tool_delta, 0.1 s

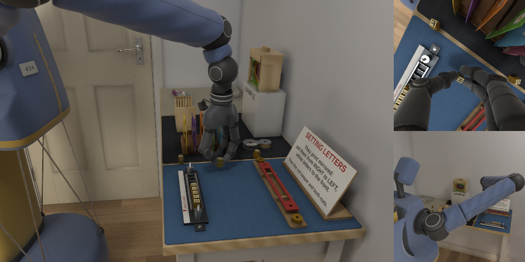R 64 432 768, -1 100 7, 79 -3 61, 7, tips 0 -15 175, 15 11 175, -15 17 178. Base. Camera 481, 0 41 91, 100 0 0

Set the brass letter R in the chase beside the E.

R493465475497499502493t500505498i500500500m500491497 B500500500
